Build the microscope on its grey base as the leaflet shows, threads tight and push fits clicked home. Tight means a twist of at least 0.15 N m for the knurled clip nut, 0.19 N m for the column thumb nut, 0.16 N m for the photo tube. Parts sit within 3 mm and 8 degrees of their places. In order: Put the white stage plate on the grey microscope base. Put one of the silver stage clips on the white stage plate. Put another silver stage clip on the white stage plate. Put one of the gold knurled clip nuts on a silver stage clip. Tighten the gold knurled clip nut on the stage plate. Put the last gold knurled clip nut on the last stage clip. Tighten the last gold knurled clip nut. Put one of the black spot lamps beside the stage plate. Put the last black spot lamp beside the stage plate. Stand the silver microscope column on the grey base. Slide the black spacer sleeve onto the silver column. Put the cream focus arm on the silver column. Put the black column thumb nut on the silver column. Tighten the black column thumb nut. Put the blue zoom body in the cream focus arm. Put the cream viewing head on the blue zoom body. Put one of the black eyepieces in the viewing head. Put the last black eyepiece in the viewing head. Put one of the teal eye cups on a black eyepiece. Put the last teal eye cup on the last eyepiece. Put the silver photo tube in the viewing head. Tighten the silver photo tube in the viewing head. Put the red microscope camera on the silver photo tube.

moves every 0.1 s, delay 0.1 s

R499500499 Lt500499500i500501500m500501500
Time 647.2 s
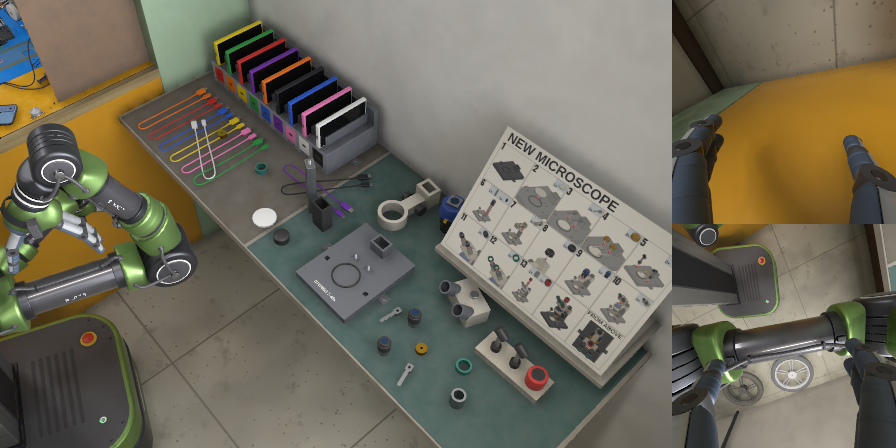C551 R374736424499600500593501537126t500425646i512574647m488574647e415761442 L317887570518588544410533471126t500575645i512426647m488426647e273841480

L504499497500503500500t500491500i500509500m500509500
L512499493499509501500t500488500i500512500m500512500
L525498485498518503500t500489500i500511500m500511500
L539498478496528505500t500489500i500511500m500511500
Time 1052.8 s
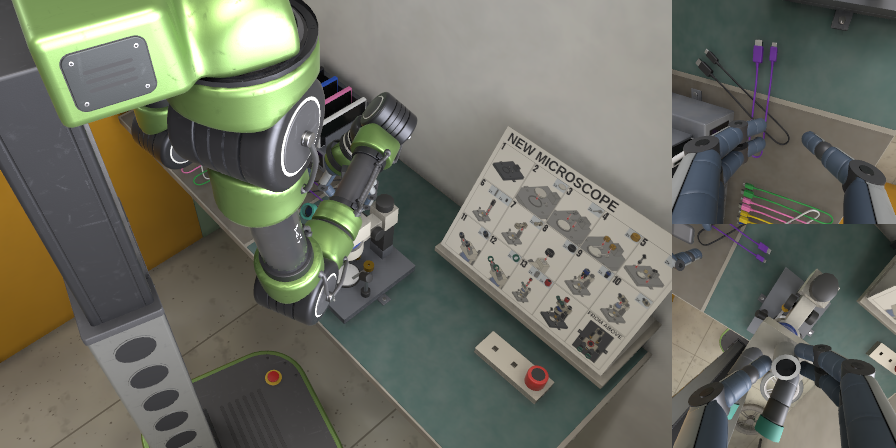C551 R505748465502600500599499485025t500478645i512519646m488521647e484702385 L475790520512598514435518426038t500528646i512473646m488473647e424703466

R499499499500505500500t500505498i500499499m500496498
R499500500500521500500t500510497i500495498m500493497
R499500500501540500500t500507498i500497499m500495498
R500499500501554500500m500494498
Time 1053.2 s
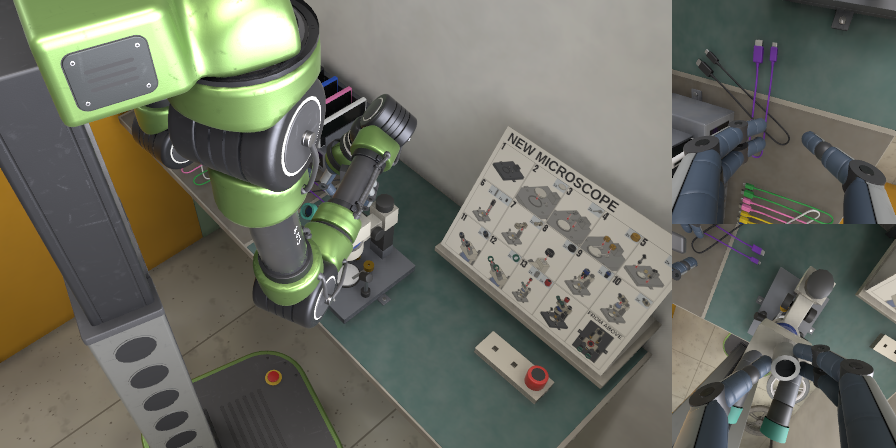C551 R505748465502600500596498471022t500480644i512518645m488520647e484702384 L475790520512598514435518426038t500528646i512473646m488473647e424703466

R500499499502561500500t500506498i500497499m500492497
R500499499502563500500i500496499
R500499499502564500500
R499499500502564500500t500508498i500496499m500491498
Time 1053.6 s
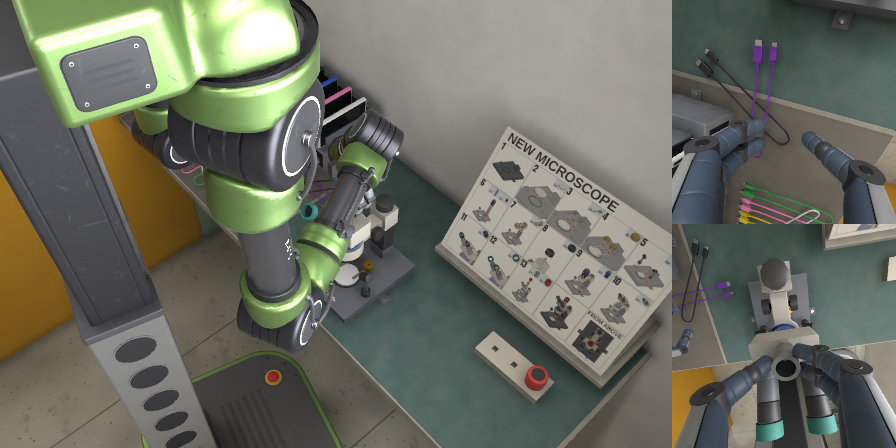C551 R506749465502600499554498416022t500480644i512517645m488520646e479703374 L475790520512598514435518426038t500528646i512473646m488473647e424703466

R499499500503560500500t500509497i500495498m500490497
R499498501503543499500t500510497i500494498m500489497
Rt500510497i500493498m500487496
hold
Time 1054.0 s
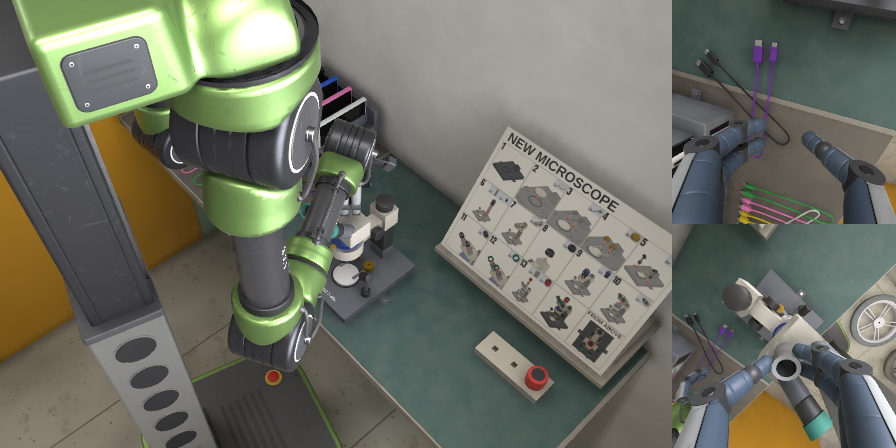C551 R506748465502600500494500400021t500481644i512517645m488521647e476703367 L475790520512598514435518426038t500528646i512473646m488473647e424703466

R499499500500502500500
hold
hold
R499499500500498500500t500505498i500496499m500493498
R499499500500494499500t500499500i500499500m500499500
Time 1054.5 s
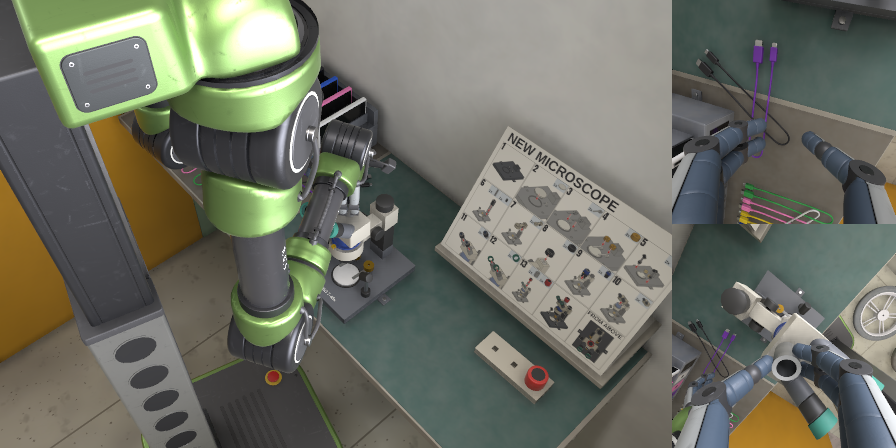C551 R506748465501600501490501401021t500481644i512518646m488521647e476703366 L475790520512598514435518426038t500528646i512473646m488473647e424703466

R498499499499478499500t500498500i500501500m500501500
R498500499499459499500i500502500m500502500
R498500499498445500500t500499500
R499499500499438500500m500501500
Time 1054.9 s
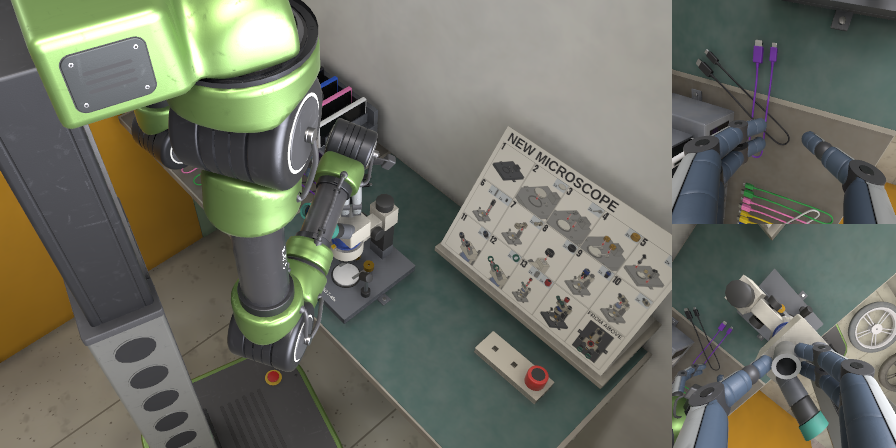C551 R506748465502600500511500401025t500479645i512520646m488522647e476703367 L475790520512598514435518426038t500528646i512473646m488473647e424703466

R499499500499436500500
R499499500500436500500
R499499499499436501500
R499499499499439501500
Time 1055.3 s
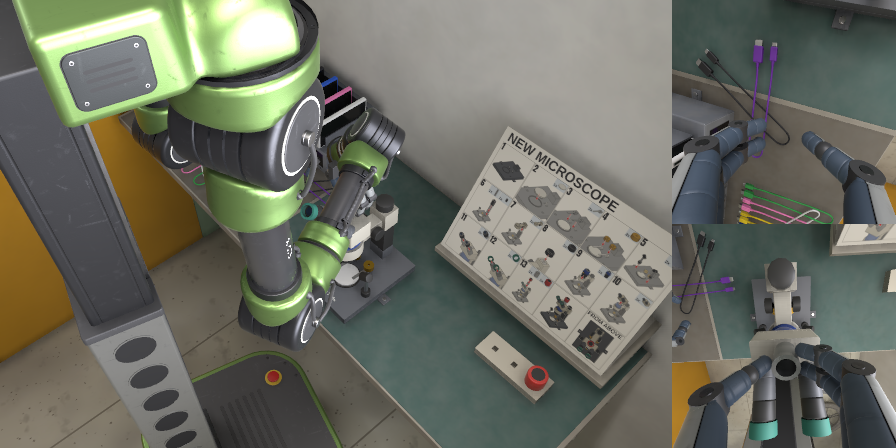C551 R505749465503600500575498434026t500478645i512520646m488523647e480703376 L475790520512598514435518426038t500528646i512473646m488473647e424703466

R499499499499457501500
R499499499500477501500
hold
hold
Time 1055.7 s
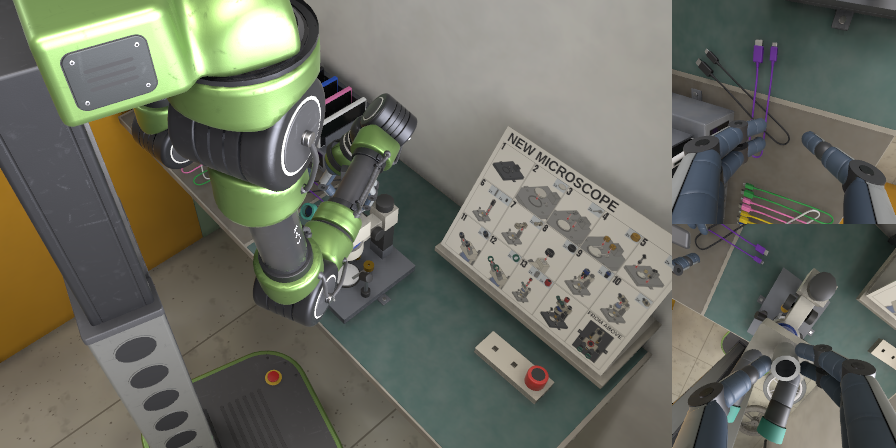C551 R505748465502600501599499483026t500478645i512520646m488523647e484702384 L475790520512598514435518426038t500528646i512473646m488473647e424703466

hold
hold
hold
R500499499500501499500t500502501i500497501m500495500
R500499499500502499500t500503501m500494500
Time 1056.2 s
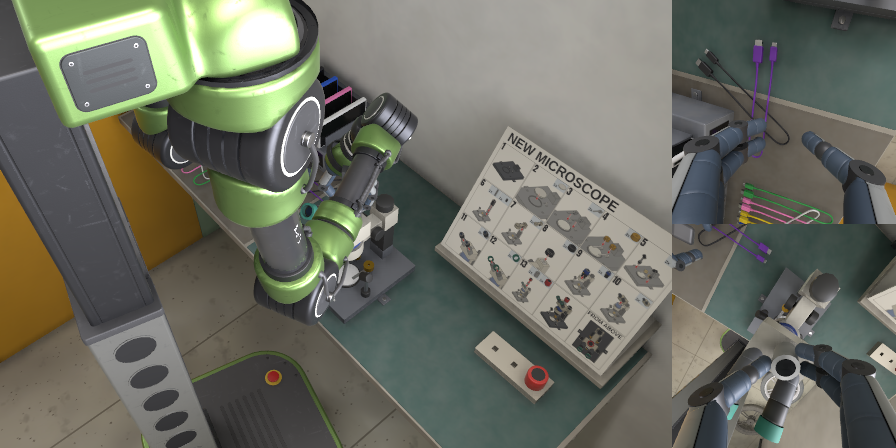C551 R505748465501600501599499485026t500478645i512520646m488523647e484702385 L475790520512598514435518426038t500528646i512473646m488473647e424703466

Rt500499500i500501500m500499499
R499500499500504500500t500504498i500498498m500497498
R499500499500520500500t500509496i500494497m500493497
R499500500501540500500t500512495i500492497m500491497
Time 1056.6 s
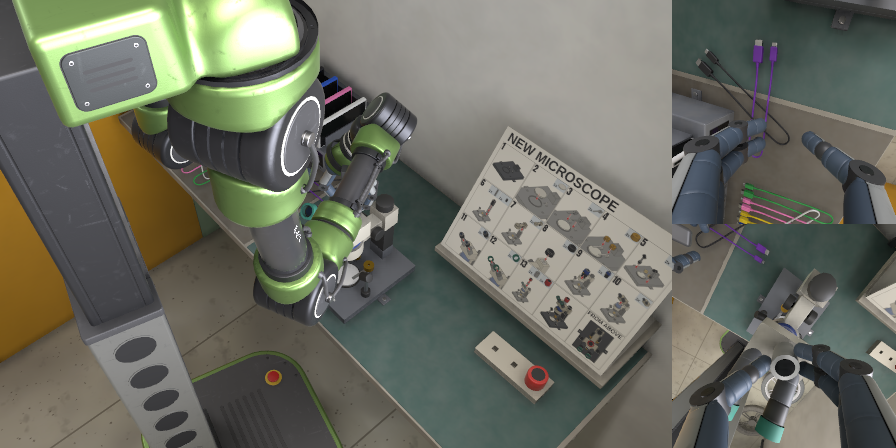C551 R505748465502600500598498481023t500479645i512518646m488521646e484702384 L475790520512598514435518426038t500528646i512473646m488473647e424703466

R500499500501555500500t500510496
R500499499502561501500t500510497m500490497
R500499499502563501500
R500499499502564500500
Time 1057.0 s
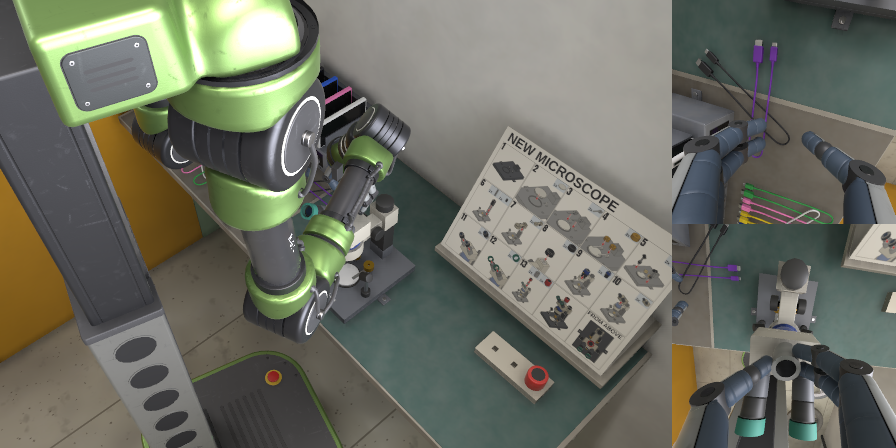C551 R506749465502600499569498427021t500481644i512517645m488520646e479703374 L475790520512598514435518426038t500528646i512473646m488473647e424703466

R499499500502564500500
R499499500503560500500
R499498501503543500500
hold
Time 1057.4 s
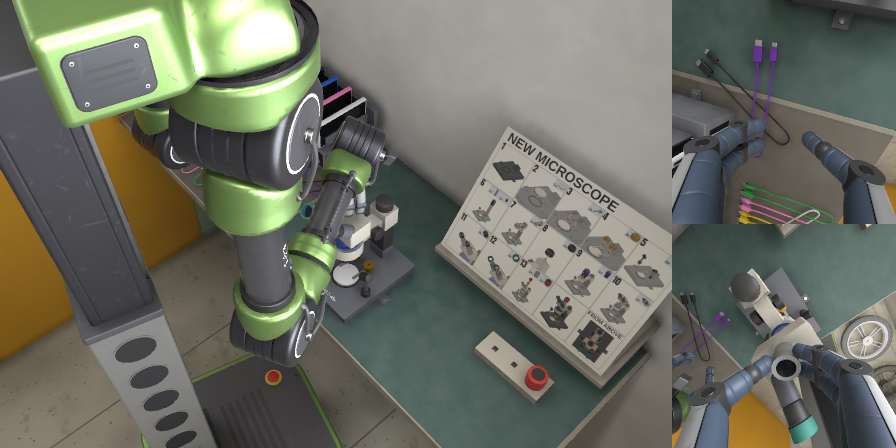C551 R506749465501600499510499401021t500481644i512517645m488520646e477703368 L475790520512598514435518426038t500528646i512473646m488473647e424703466

hold
R499499500
hold
hold
